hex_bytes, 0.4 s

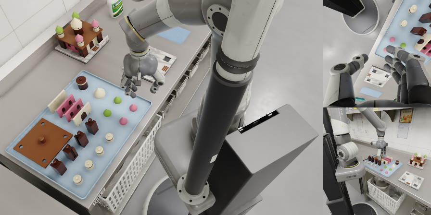R -58 793 627, 2 100 0, -100 2 10, 46, tips 0 -37 176, 30 32 178, 0 32 178, -30 32 178. Base. Camera 1031, 1 83 56, 100 -1 0

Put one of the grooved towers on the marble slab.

9DAA768E27F5804907B3D80080D7FD8007F87FF8007F87FF8007F87FF800800800
